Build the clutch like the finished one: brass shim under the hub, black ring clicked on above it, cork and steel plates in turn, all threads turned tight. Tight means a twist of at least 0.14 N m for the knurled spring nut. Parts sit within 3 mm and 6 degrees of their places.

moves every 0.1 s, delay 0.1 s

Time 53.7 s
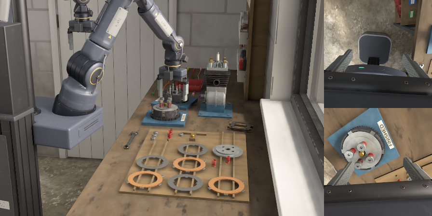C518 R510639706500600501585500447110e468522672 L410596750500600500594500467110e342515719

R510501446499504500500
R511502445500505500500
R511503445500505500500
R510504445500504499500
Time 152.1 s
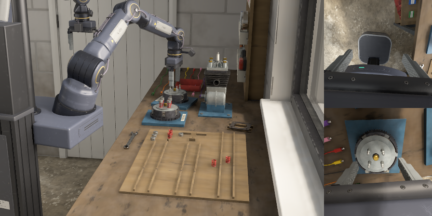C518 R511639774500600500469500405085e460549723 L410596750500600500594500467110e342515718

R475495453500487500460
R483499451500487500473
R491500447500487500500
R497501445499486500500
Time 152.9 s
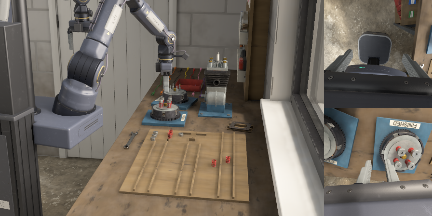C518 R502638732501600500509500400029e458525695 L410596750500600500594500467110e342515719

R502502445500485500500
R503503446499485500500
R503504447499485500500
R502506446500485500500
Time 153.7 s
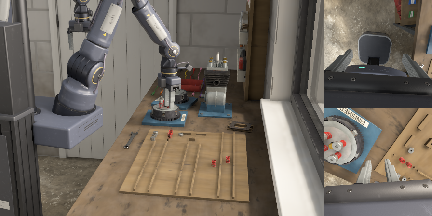C518 R505642687500600500550500414029e464519669 L410596750500600500594500467110e342515719

R502523458500488500500
R501524470499491500500
R500521485499494499500
R499513494
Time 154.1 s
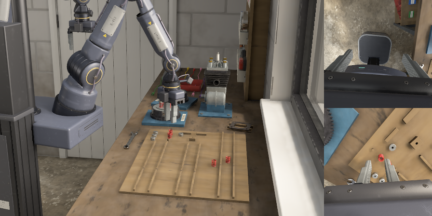C518 R506651670500600500564500423029e471523667 L411596750500600500594500467110e342515719

R499504498500499500500
hold
hold
R499503499
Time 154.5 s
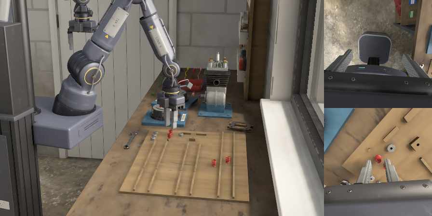C518 R506655668500600500566500425029e474525668 L410596750500600500594500467110e342515719

R499507499
R499509499
R499509499
R499508499
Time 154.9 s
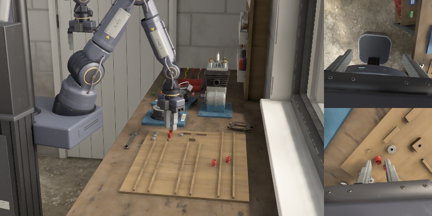C518 R507658668500600500566500425029e476527669 L411596750500600500594500467110e342515719

R499506500
hold
R499500500
hold
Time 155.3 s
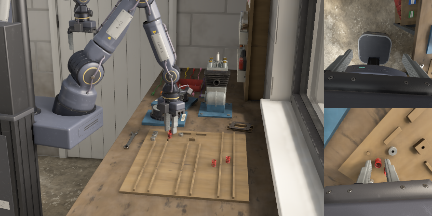C518 R507661668500600500566500425029e479529669 L410596750500600500594500467110e342515719

R499499499500500500484
hold
hold
hold
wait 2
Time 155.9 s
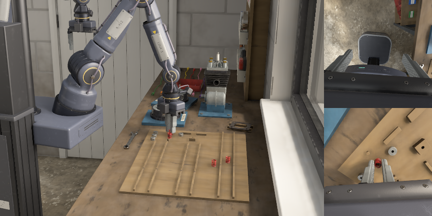C518 R507661668500600500566500425016e479529669 L410596750500600500594500467110e342515719

hold
R499499500500500499496
hold
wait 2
R499495499
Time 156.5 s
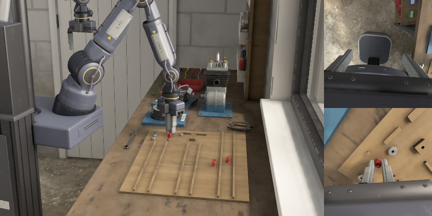C518 R507660668500600500566500425016e479528669 L410596750500600500594500467110e342515719

R499489499
R499482499
R499477502
R499468513
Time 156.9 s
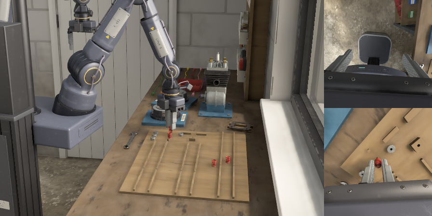C518 R507655668501600500566499425016e475526668 L410596750500600500594500467110e342515719

R498463526500501500500
R498466539
R498474548500501501500
R499482552500501501500
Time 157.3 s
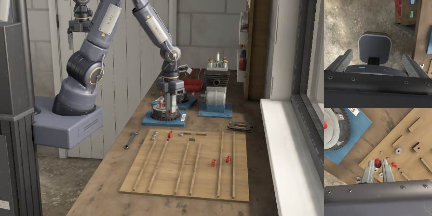C518 R506641681501600500566499424016e464519665 L410596750500600500594500467110e342515719

R498486553500502500500
R498488554e497502524
R497489555501501500500
R498491556501502500500
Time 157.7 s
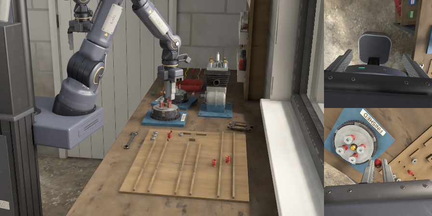C518 R506636704500600499564499423016e462519672 L410596750500600500594500467110e342515719

R498493556
R498494555500501500500
R498494554501501500500
R498494555501502500500
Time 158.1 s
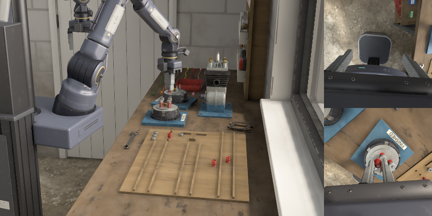C518 R506633728500600499562499422016e462522685 L410596750500600500594500467110e342515719

R499495554
R500495556500501500500
R503496555500501500500
R510496554501502499500
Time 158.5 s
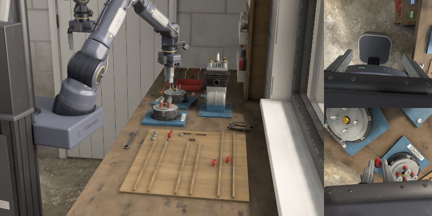C518 R506631751500600499561500420016e462529700 L410596750500600500594500467110e342515719

R518497550
R525501545501501500500
R528506542501501500500
R522513530
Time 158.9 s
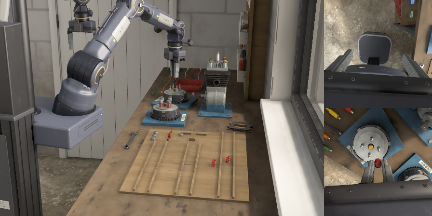C518 R514631772500600499559500419016e466543714 L410596750500600500594500467110e342515718

R512517516
R505511506
hold
hold
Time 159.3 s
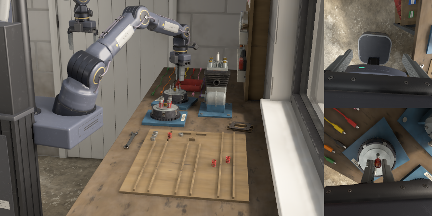C518 R519637779500600500559500419016e470556721 L410596750500600500594500467110e342515718

hold
R499499499
R499501499
R499503499
R499504499
R499504499
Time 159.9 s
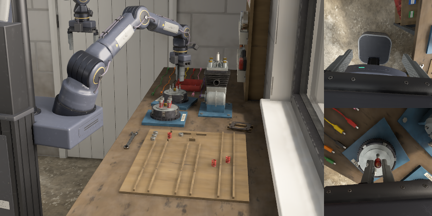C518 R519638779500600500559500419016e471556721 L410596750500600500594500467110e342515718

R499505499
R498505499
R498505499
R499504500
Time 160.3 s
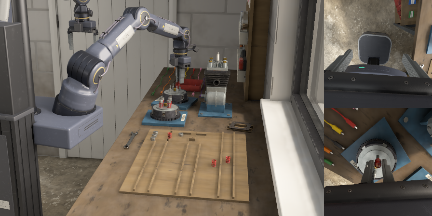C518 R519640779500600500559500419016e471557722 L410596750500600500594500467110e342515718

R499504500
R499504499
R499505499
R499505499
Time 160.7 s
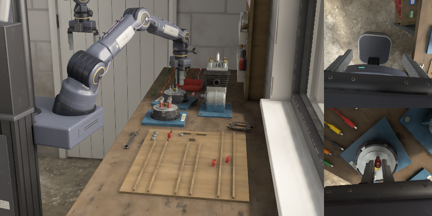C518 R519643779500600500559500419016e471558722 L410596750500600500594500467110e342515718

R499505500
R499505499
R499505499
R499504499
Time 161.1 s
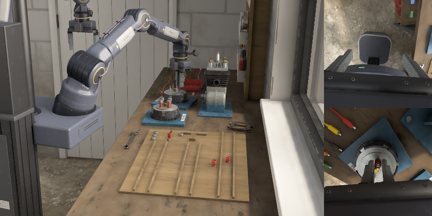C518 R519645779500600500559500419016e471559723 L410596750500600500594500467110e342515718

R499502500
hold
hold
R499499499500500500510
R499499499500500500506
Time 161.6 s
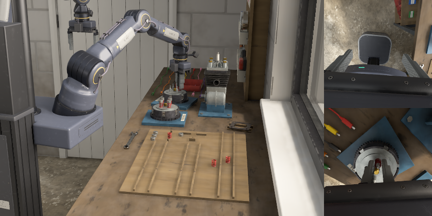C518 R519647779500600500559500419016e472560723 L410596750500600500594500467110e342515718

hold
hold
hold
hold
